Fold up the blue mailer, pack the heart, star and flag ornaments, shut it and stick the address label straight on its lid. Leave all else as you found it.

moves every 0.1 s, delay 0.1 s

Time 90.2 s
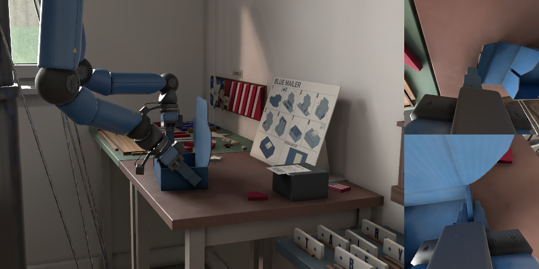C510 R498601617570570510520494402014e421525550 L473597699504599483518483403000e403526671

L497519517507500502500
L499520511506500501500
L501517502
L502510495495500499500
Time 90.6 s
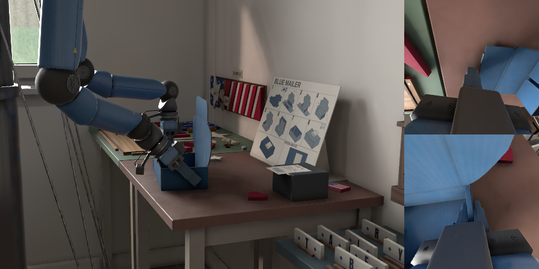C510 R498601617570570510520494402014e420525549 L472604704502600492519492402000e404526672

L502503492488500498500
L502497493485500497500
L502493493484500497500
L502491490483500497500
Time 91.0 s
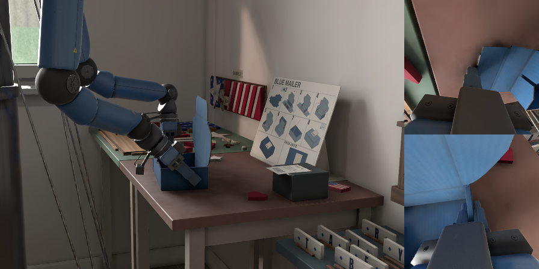C510 R498601618570570510520494402014e421525549 L473605702505597475518475405000e406525674

L503490488484501498500
L503492486486501498500
L502495484489500499500
L501498489494500500500
